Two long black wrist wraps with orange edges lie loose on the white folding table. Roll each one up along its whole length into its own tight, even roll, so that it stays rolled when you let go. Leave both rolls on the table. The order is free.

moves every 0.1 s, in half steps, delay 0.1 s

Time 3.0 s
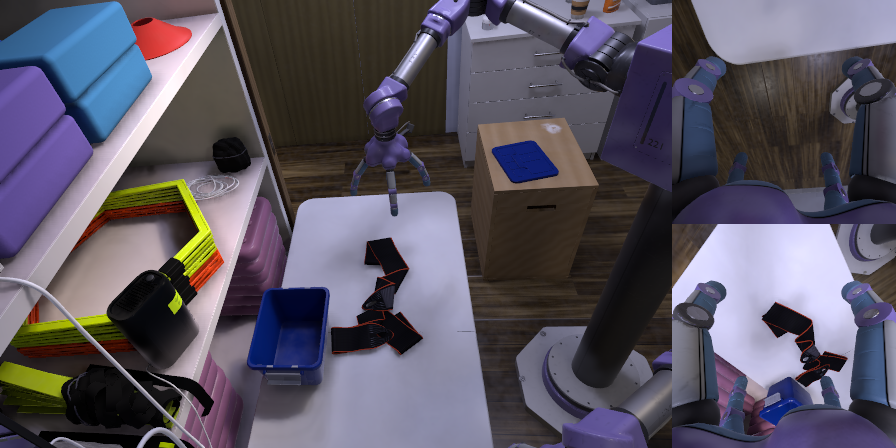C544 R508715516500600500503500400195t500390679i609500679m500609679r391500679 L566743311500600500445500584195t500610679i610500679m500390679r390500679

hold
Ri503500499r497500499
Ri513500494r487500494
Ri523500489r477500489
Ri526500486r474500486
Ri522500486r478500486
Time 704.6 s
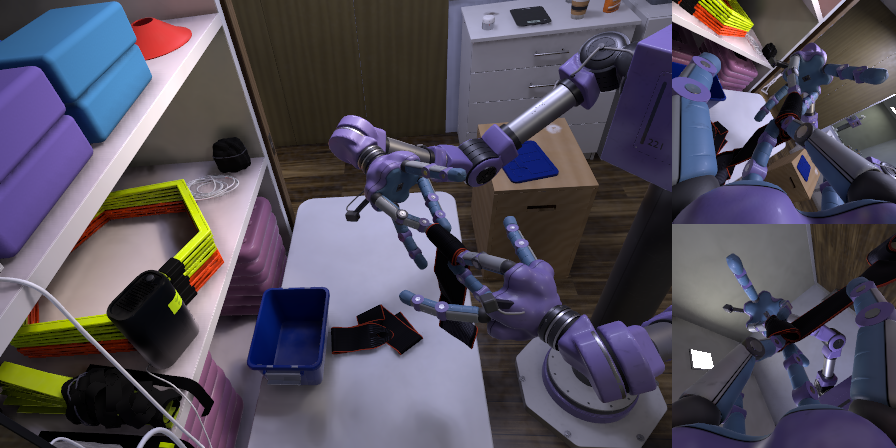C544 R525644400553522418581516557000t500489682i615500677m500509683r373500672 L531647382446514583487401508000t500505682i615500677m504486683r377500675

hold
hold
hold
hold
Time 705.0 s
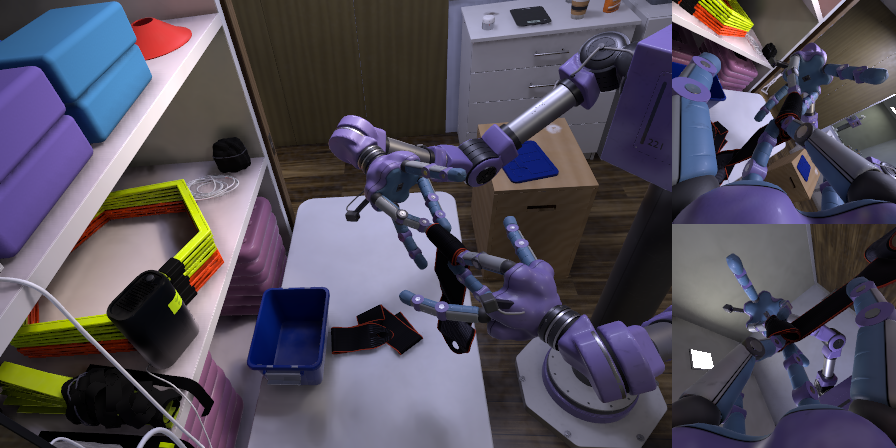C544 R525644400553522418581516557000t500489682i615500677m500509683r373500672 L531647382446514583487401508000t500505682i615500677m504486683r377500675

hold
hold
hold
hold
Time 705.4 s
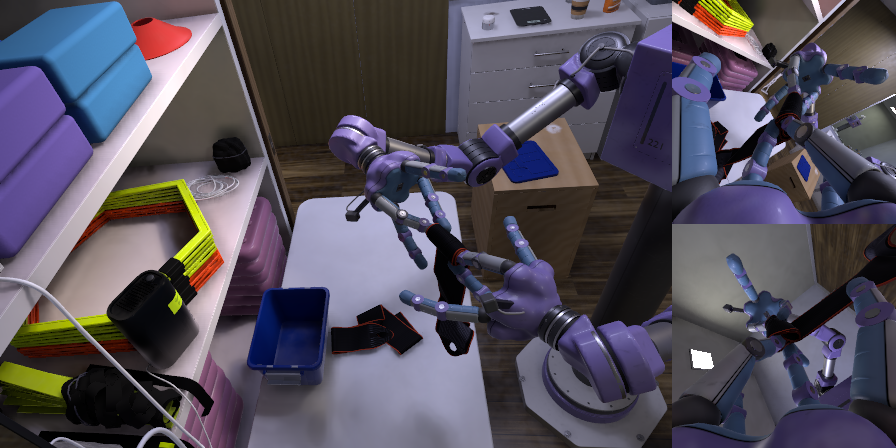C544 R525644400553522418581516557000t500489682i615500677m500509683r373500672 L531647382446514583487401508000t500505682i615500677m504486683r377500675

hold
hold
hold
hold
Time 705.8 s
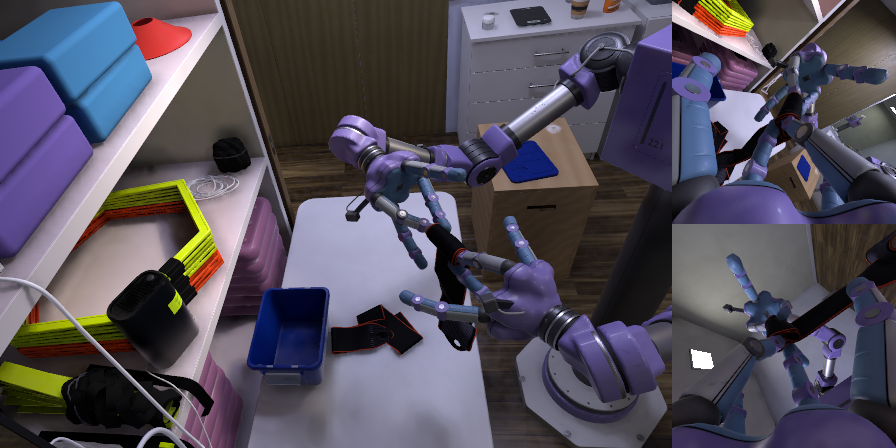C544 R525644400553522418581516557000t500489682i615500677m500509683r373500672 L531647382446514583487401508000t500505682i615500677m504486683r377500675

hold
hold
hold
hold
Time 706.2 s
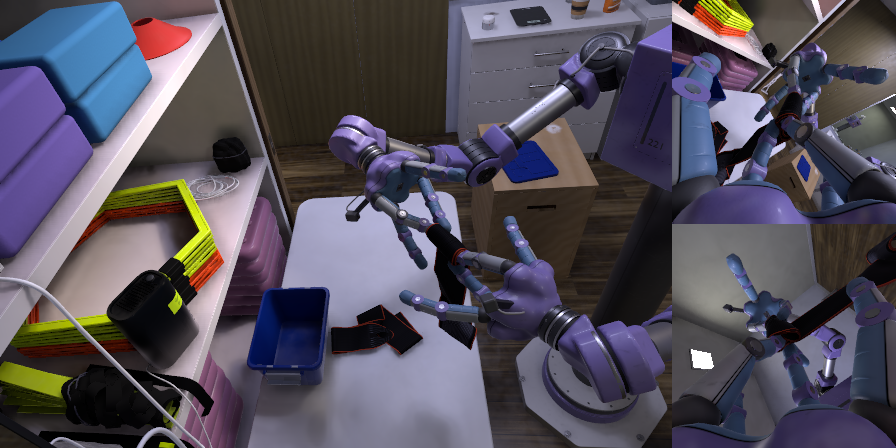C544 R525644400553522418581516557000t500489682i615500677m500509683r373500672 L531647382446514583487401508000t500505682i615500677m504486683r377500675

hold
hold
hold
hold
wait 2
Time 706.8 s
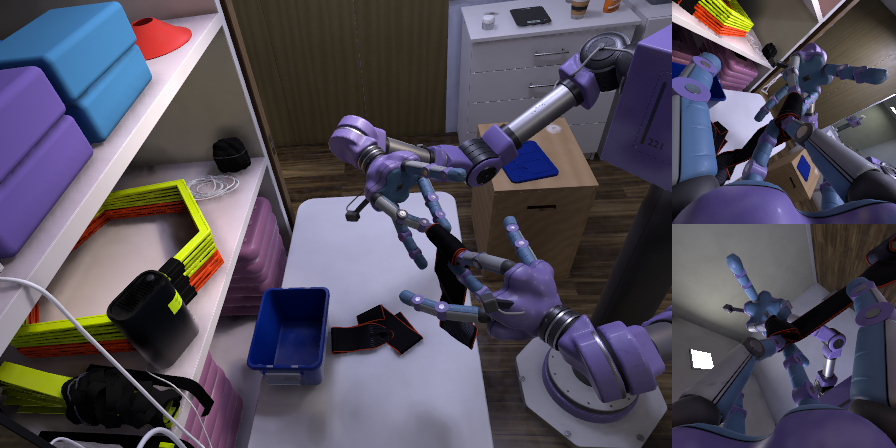C544 R525644400553522418581516557000t500489682i615500677m500509683r373500672 L531647382446514583487401508000t500505682i615500677m504486683r377500675

hold
hold
hold
hold
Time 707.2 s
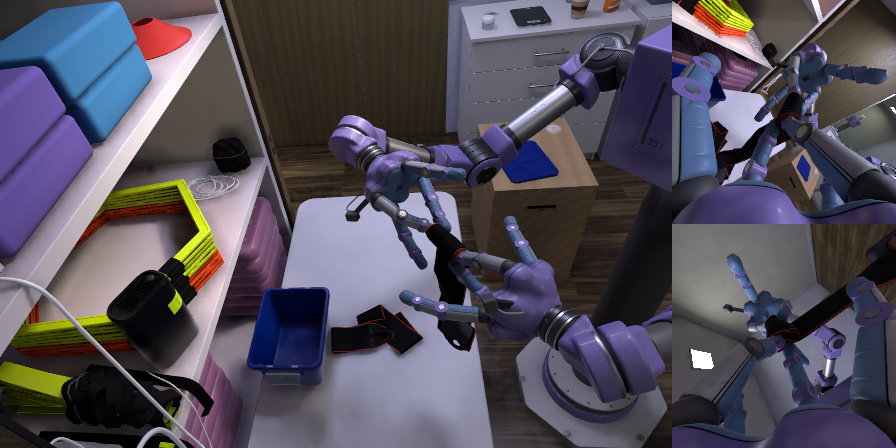C544 R525644400553522418581516557000t500489682i615500677m500509683r373500672 L531647382446514583487401508000t500505682i615500677m504486683r377500675

hold
hold
hold
hold
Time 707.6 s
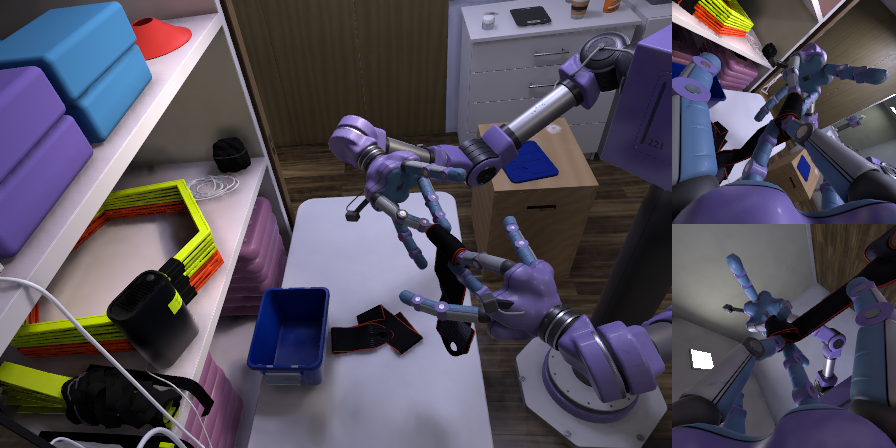C544 R525644400553522418581516557000t500489682i615500677m500509683r373500672 L531647382446514583487401508000t500505682i615500677m504486683r377500675

hold
hold
hold
hold
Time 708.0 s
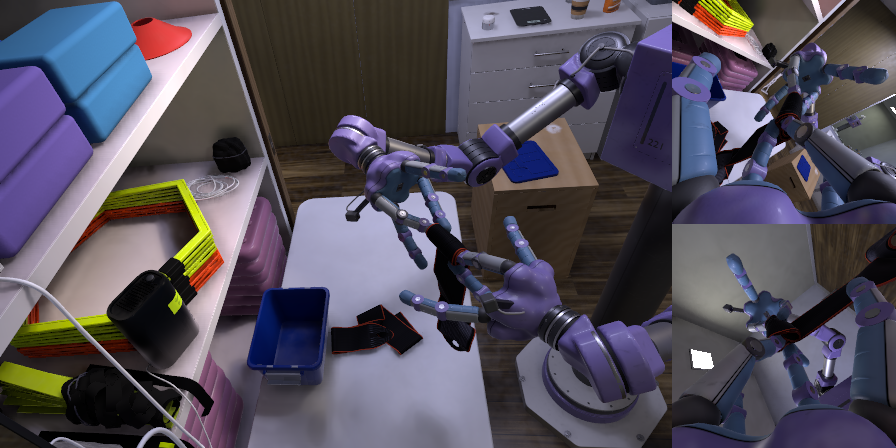C544 R525644400553522418581516557000t500489682i615500677m500509683r373500672 L531647382446514583487401508000t500505682i615500677m504486683r377500675

hold
hold
hold
hold
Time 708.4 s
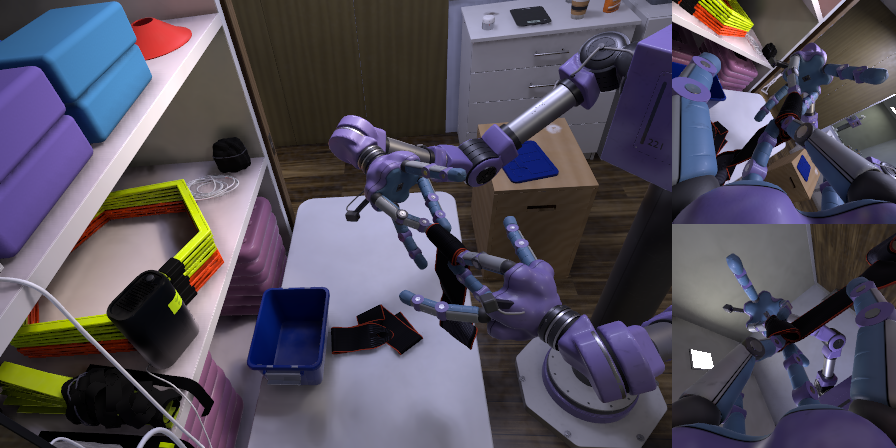C544 R525644400553522418581516557000t500489682i615500677m500509683r373500672 L531647382446514583487401508000t500505682i615500677m504486683r377500675

hold
hold
hold
hold
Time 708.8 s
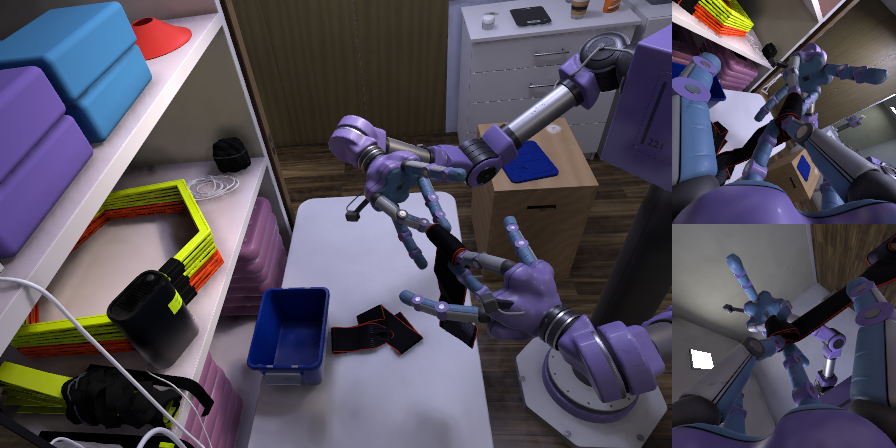C544 R525644400553522418581516557000t500489682i615500677m500509683r373500672 L531647382446514583487401508000t500505682i615500677m504486683r377500675

hold
hold
hold
hold
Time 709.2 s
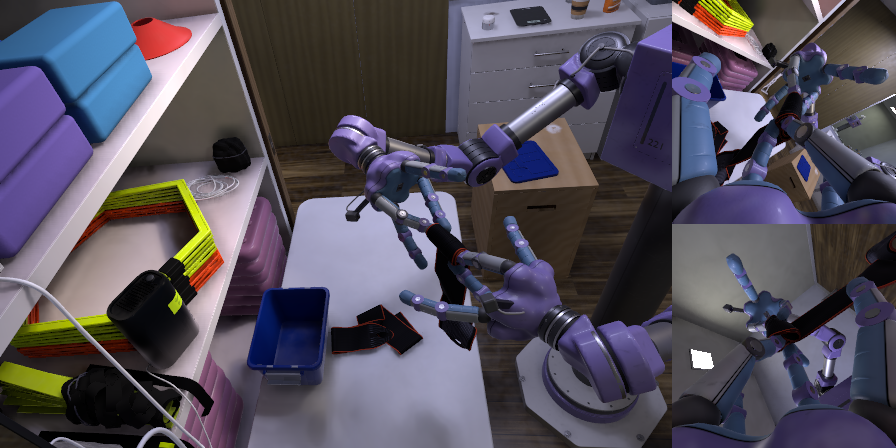C544 R525644400553522418581516557000t500489682i615500677m500509683r373500672 L531647382446514583487401508000t500505682i615500677m504486683r377500675

hold
hold
hold
hold
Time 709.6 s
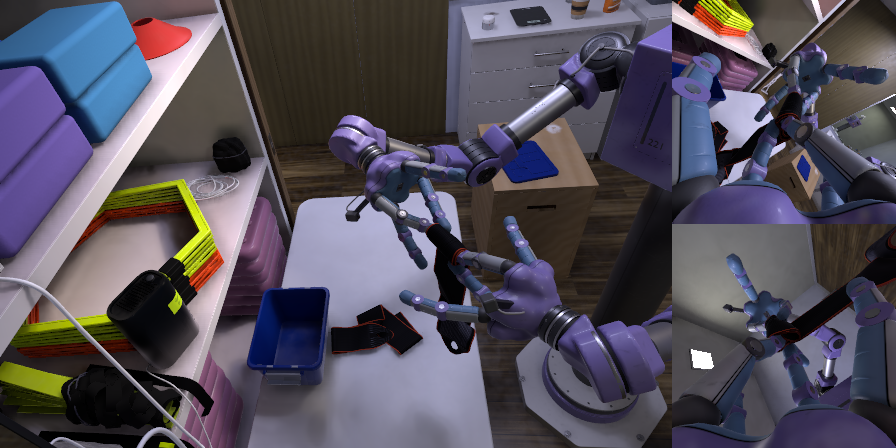C544 R525644400553522418581516557000t500489682i615500677m500509683r373500672 L531647382446514583487401508000t500505682i615500677m504486683r377500675

hold
hold
hold
hold
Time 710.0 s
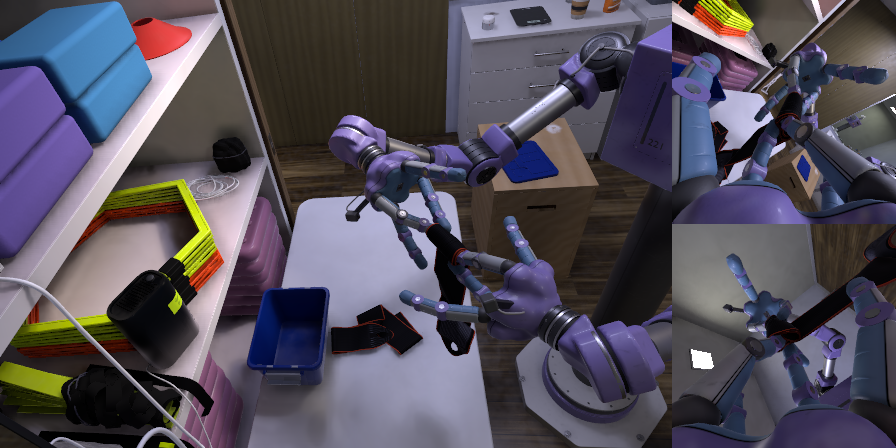C544 R525644400553522418581516557000t500489682i615500677m500509683r373500672 L531647382446514583487401508000t500505682i615500677m504486683r377500675

hold
hold
hold
hold
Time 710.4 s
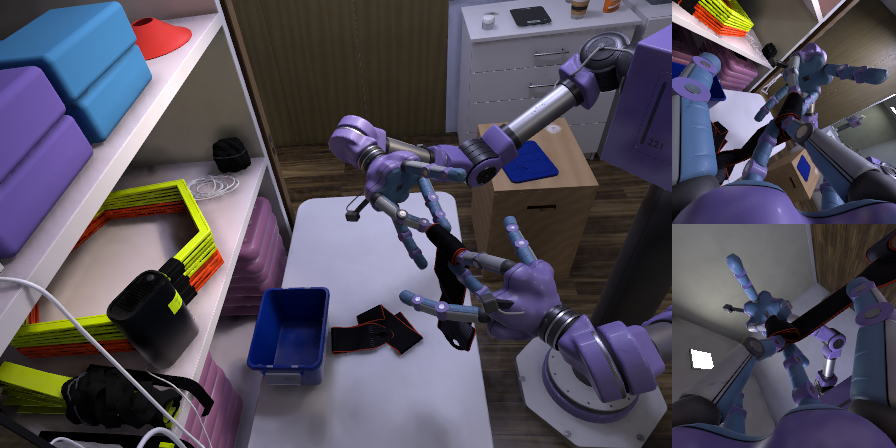C544 R525644400553522418581516557000t500489682i615500677m500509683r373500672 L531647382446514583487401508000t500505682i615500677m504486683r377500675

hold
hold
hold
hold
